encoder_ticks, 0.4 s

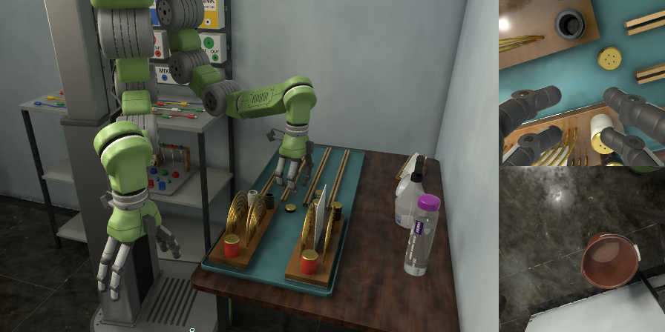R joints 70 -31 81 65 115 153 -16, 202 -535 155, 0 0 -100, 48 88 0, 126, tips 18 -74 147, 18 74 147, -18 74 147, -18 -74 147. L joints -37 10 44 57 123 144 42, 466 -98 124, 0 -1 -100, 47 88 -1, 32, tips 18 24 147, 18 -24 146, -18 -24 147, -18 24 146. Torso joints 664. Base. Camera 511 -1138 698, -14 88 -45, 99 16 -1
2847,1695,2973,2783,3362,3792,1865,126,18,-74,147,18,74,147,-18,74,147,-18,-74,147,1625,2162,2546,2699,3452,3687,2528,32,18,24,147,18,-24,146,-18,-24,147,-18,24,146,664,0,0,2048

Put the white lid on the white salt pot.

2847,1695,2972,2783,3362,3791,1866,126,18,-74,147,18,74,147,-18,74,147,-18,-74,147,1749,2166,2474,2727,3508,3606,2572,32,18,23,147,18,-24,146,-18,-24,147,-18,24,147,664,0,0,2048
